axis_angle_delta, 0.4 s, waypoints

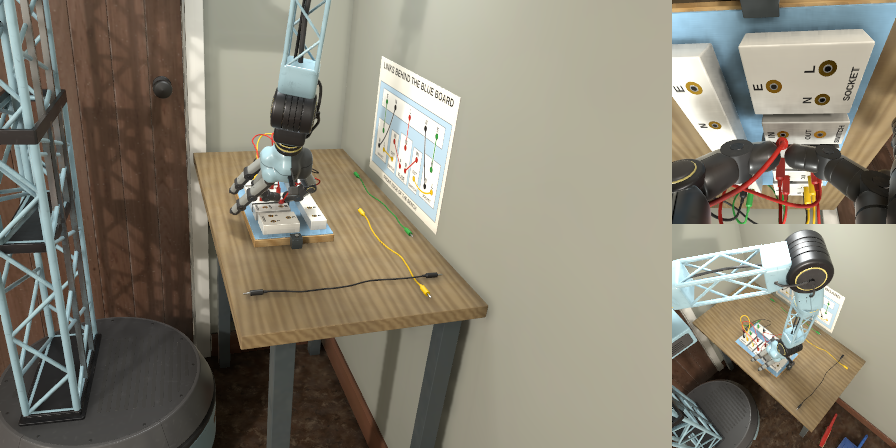R 463 -135 68, 1 45 -89, -100 2 0, 3, tips 0 -15 159, 30 107 171, 0 11 160, -30 106 171. Camera 265 -1342 616, 24 86 -44, 97 -23 8

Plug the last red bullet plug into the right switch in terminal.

position: 0.0 0.0 -0.2; gripper: 0.0; thumb: 0.0 1.6 -1.0; index: 0.0 0.0 0.0; middle: 0.0 -2.4 -1.7; ring: 0.0 -0.7 0.4
